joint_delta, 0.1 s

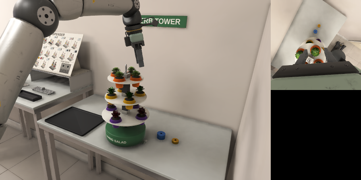R joints 2 30 -8 59 -4 83 -136, 643 -104 388, 13 -17 -98, -80 -60 0, 58. Torso joints 436. Base. Camera -58 -470 560, 82 45 -35, 49 -87 2

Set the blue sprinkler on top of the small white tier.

R534543502486508468475500 B500500500
